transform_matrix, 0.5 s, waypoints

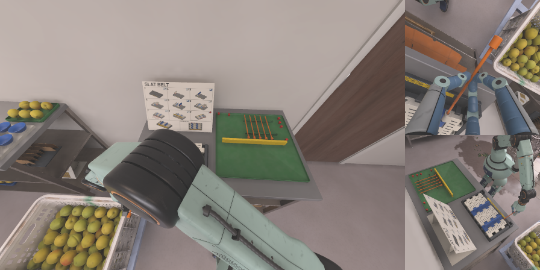R 188 532 837, 0 0 -100, 2 100 0, 1, tips 0 -12 147, 5 4 146, -6 5 145. Base. Head 2 53. Camera 48 213 1498, 61 2 -79, 4 -100 0
matrix: -1.000 0.015 -0.003 0.188 0.015 1.000 0.001 0.532 0.003 0.001 -1.000 0.837; gripper: 0.001; thumb: 0.000 -0.012 0.147; index: 0.005 0.004 0.146; middle: -0.006 0.005 0.145
base: 0.000 0.000 0.000
head: 0.040 0.919

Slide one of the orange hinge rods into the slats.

matrix: -1.000 0.015 -0.002 0.228 0.015 1.000 0.002 0.532 0.002 0.002 -1.000 0.837; gripper: 0.000; thumb: 0.000 0.001 0.141; index: -0.008 -0.005 0.137; middle: 0.006 -0.003 0.137
